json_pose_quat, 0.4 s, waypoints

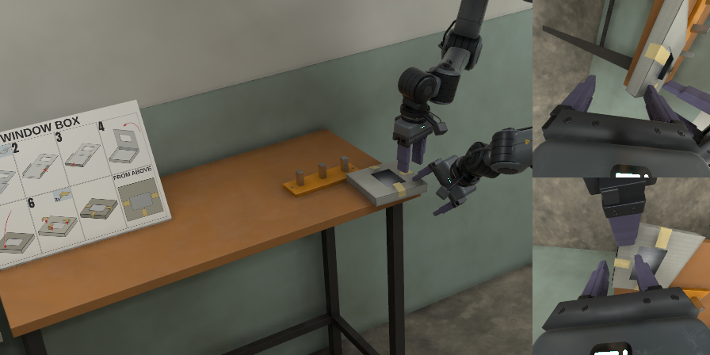R 363 -177 856, 2 -10 -99, 97 22 0, 46. L 363 -105 799, 12 -73 -67, 11 -66 75, 86. Base. Camera 1454 1162 1709, -41 -79 -45, -86 50 -9
{"right": {"position": [0.363, -0.177, 0.856], "rotation": [0.042, 0.623, 0.781, -0.033], "gripper": 0.046}, "left": {"position": [0.363, -0.105, 0.799], "rotation": [0.407, 0.910, 0.077, 0.034], "gripper": 0.086}, "base": [0.000, 0.000, 0.000]}

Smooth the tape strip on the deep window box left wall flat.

{"right": {"position": [0.406, -0.141, 0.856], "rotation": [0.050, 0.343, 0.938, -0.020]}, "left": {"position": [0.363, -0.105, 0.798], "rotation": [0.404, 0.911, 0.077, 0.034]}}
